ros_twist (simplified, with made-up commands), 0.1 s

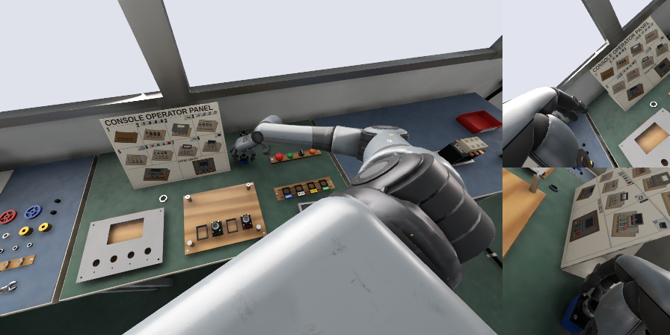R 540 -275 33, 0 0 -100, 65 76 0, 56, tips 17 11 124, 27 83 125, 6 83 124, -13 40 67. L 420 390 469, -1 0 -100, -91 42 1, 96, tips 17 13 122, 29 -106 123, 6 -107 125, -18 -107 121. Base. Head -33 57. Camera 109 -38 717, 45 -29 -84, -54 -84 0

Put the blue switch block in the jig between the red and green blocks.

right_twist: {linear: {x: 0.000, y: 0.000, z: 0.000}, angular: {x: 0.00, y: 0.00, z: 0.00}}
right_gripper: {position: 0.051}
right_thumb: {thumb_x: 0.000, thumb_y: 0.043, thumb_z: 0.000}
right_index: {index_x: 0.003, index_y: -0.032, index_z: 0.000}
right_middle: {middle_x: 0.000, middle_y: -0.032, middle_z: 0.000}
right_ring: {ring_x: 0.000, ring_y: 0.000, ring_z: 0.000}
left_twist: {linear: {x: 0.000, y: 0.000, z: 0.000}, angular: {x: 0.00, y: 0.00, z: 0.00}}
left_gripper: {position: 0.096}
left_thumb: {thumb_x: 0.000, thumb_y: 0.000, thumb_z: 0.000}
left_index: {index_x: 0.000, index_y: 0.000, index_z: 0.000}
left_middle: {middle_x: 0.000, middle_y: 0.000, middle_z: 0.000}
left_ring: {ring_x: 0.000, ring_y: 0.000, ring_z: 0.000}
cmd_vel: {linear: {x: 0.000, y: 0.000}, angular: {z: 0.00}}
head: {pan: 0.00, tilt: 0.00}
